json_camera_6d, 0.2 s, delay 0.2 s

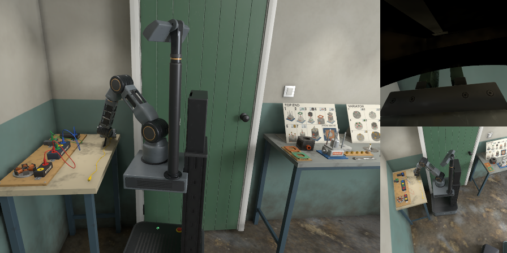R -547 61 1639, -13 19 97, -99 -1 -13, 22. Base. Camera 631, 5 -95 -32
{"arm": {"position": [-0.547, 0.061, 1.639], "rotation": [0.016, 0.981, -0.193, -0.992, -0.009, -0.129], "gripper": 0.022}, "base": [0.000, 0.000, 0.000]}

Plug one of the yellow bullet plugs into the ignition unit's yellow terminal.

{"arm": {"position": [-0.546, 0.064, 1.640], "rotation": [0.015, 0.981, -0.194, -0.992, -0.010, -0.129], "gripper": 0.022}, "base": [0.000, 0.000, 0.000]}
